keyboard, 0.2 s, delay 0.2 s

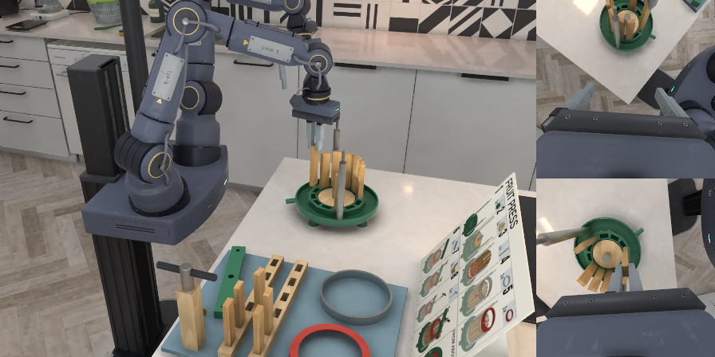R 113 597 1241, 0 100 -1, -85 0 53, 10. L 99 514 1475, 10 91 -39, -97 -1 -26, 110. Base. Camera 789, -1 49 87, 100 1 0

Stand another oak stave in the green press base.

R> d2 f2 w2 x10
